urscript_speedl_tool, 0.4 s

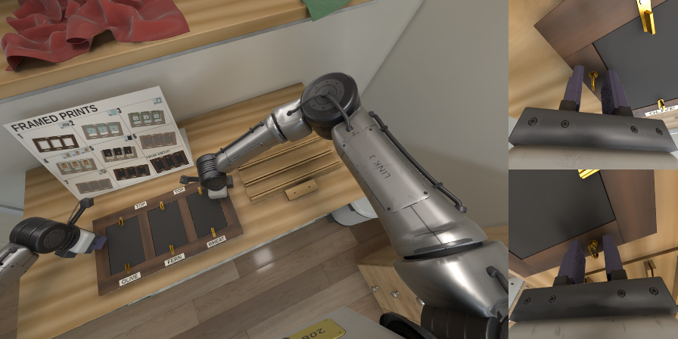R -115 657 212, 0 100 0, -14 0 99, 27. L -503 660 47, 1 100 -1, 95 -1 -30, 27. Base. Head -20 66. Camera 1521, 0 91 41, 100 0 0

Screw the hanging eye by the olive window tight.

speedl(in_tool([0.000, 0.000, 0.000, 0.00, 0.00, 0.00]), a=5) # right
rq_move(198) # right
speedl(in_tool([0.000, 0.000, 0.000, 0.00, 0.00, 0.00]), a=5) # left
rq_move(198) # left
set_base([0.000, 0.000, 0.000])
set_head([0.00, 0.00])
